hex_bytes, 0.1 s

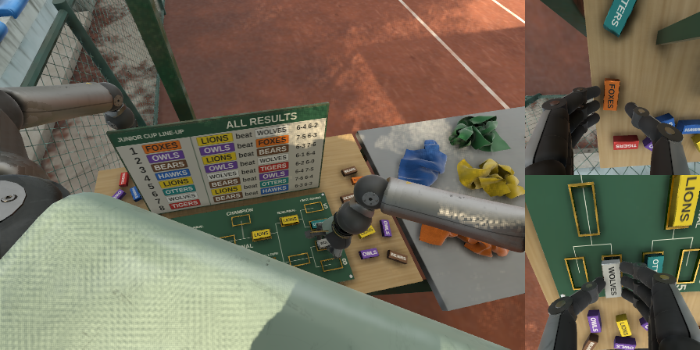R 213 741 173, 0 100 -1, -18 1 98, 20, tips 0 -19 144, 23 19 146, 0 19 146, -23 19 146. L -432 746 481, 1 100 -5, 9 -5 -99, 36, tips 0 28 145, 23 -26 147, 0 -26 147, -23 -26 147. Base. Head 20 60. Camera 799, 0 87 49, 100 0 0

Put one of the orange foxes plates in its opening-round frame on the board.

7FE807838800800800F5680080080080080080080080080080080080080280385F800800800B62800800800800800800800800800800800800800800800800800
